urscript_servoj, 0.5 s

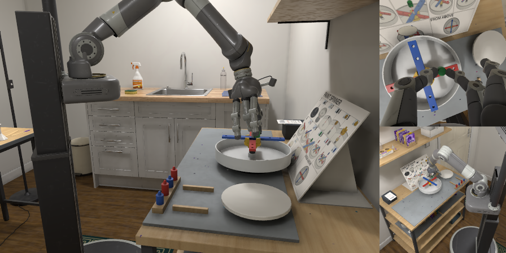R joints 2 47 -40 101 24 32 77, 569 -390 162, 10 -32 -94, -78 -61 13, 16, tips 0 -23 175, 30 95 176, 0 17 178, -30 95 176. Torso joints 894. Base. Camera 33 -1181 416, 34 91 -25, 93 -36 -2
servoj([0.0281, 0.8274, -0.7031, 1.7581, 0.4201, 0.5624, 1.3515])
rq_move(228)
set_thumb([0.000, -0.023, 0.175])
set_index([0.030, 0.095, 0.176])
set_middle([0.000, 0.017, 0.178])
set_ring([-0.030, 0.095, 0.176])
set_torso([0.894])
set_base([0.000, 0.000, 0.0000])

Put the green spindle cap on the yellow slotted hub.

servoj([0.0248, 0.6883, -0.5879, 1.8927, 0.3802, 0.4459, 1.1881])
rq_move(253)
set_thumb([0.000, -0.015, 0.173])
set_index([0.030, 0.094, 0.177])
set_middle([0.000, 0.003, 0.173])
set_torso([0.893])
set_base([0.000, 0.000, 0.0003])
